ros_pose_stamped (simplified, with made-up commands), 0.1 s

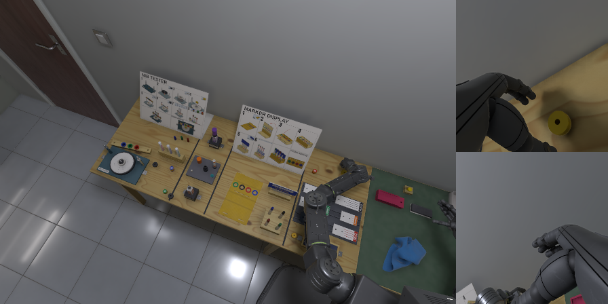R 565 -71 339, 2 99 -12, 100 -2 -2, 81, tips 13 -10 103, 18 89 104, 3 90 105, -11 90 102, -24 88 86. L 683 267 59, 0 0 -100, -86 -51 0, 67, tips 13 0 105, 20 -79 106, 5 -79 105, -8 -34 55, -18 -33 50. Base. Camera -137 459 1382, 36 26 -90, 60 -80 0
right_pose: {position: {x: 0.5651, y: -0.0708, z: 0.3388}, orientation: {x: -0.539, y: -0.519, z: -0.468, w: 0.470}}
right_gripper: {position: 0.0806}
right_thumb: {thumb_x: 0.0125, thumb_y: -0.0104, thumb_z: 0.1033}
right_index: {index_x: 0.0178, index_y: 0.0890, index_z: 0.1043}
right_middle: {middle_x: 0.0033, middle_y: 0.0896, middle_z: 0.1053}
right_ring: {ring_x: -0.0106, ring_y: 0.0899, ring_z: 0.1022}
right_little: {little_x: -0.0236, little_y: 0.0879, little_z: 0.0857}
left_pose: {position: {x: 0.6827, y: 0.2673, z: 0.0594}, orientation: {x: -0.868, y: 0.497, z: 0.000, w: 0.001}}
left_gripper: {position: 0.0666}
left_thumb: {thumb_x: 0.0126, thumb_y: 0.0004, thumb_z: 0.1046}
left_index: {index_x: 0.0202, index_y: -0.0785, index_z: 0.1057}
left_middle: {middle_x: 0.0053, middle_y: -0.0791, middle_z: 0.1052}
left_ring: {ring_x: -0.0082, ring_y: -0.0339, ring_z: 0.0555}
left_little: {little_x: -0.0177, little_y: -0.0326, little_z: 0.0497}
base: {forward: 0.0000, left: 0.0000, turn_left: 0.000}

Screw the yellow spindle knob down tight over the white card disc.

right_pose: {position: {x: 0.5652, y: -0.0708, z: 0.3388}, orientation: {x: -0.540, y: -0.519, z: -0.468, w: 0.470}}
left_pose: {position: {x: 0.6846, y: 0.2641, z: 0.0504}, orientation: {x: -0.868, y: 0.497, z: 0.000, w: 0.002}}
left_gripper: {position: 0.0595}
left_thumb: {thumb_x: 0.0126, thumb_y: -0.0036, thumb_z: 0.1046}
left_index: {index_x: 0.0203, index_y: -0.0755, index_z: 0.1057}
left_middle: {middle_x: 0.0053, middle_y: -0.0741, middle_z: 0.1051}
left_ring: {ring_x: -0.0082, ring_y: -0.0340, ring_z: 0.0556}
left_little: {little_x: -0.0175, little_y: -0.0325, little_z: 0.0497}
base: {forward: -0.0003, left: 0.0001, turn_left: 0.000}
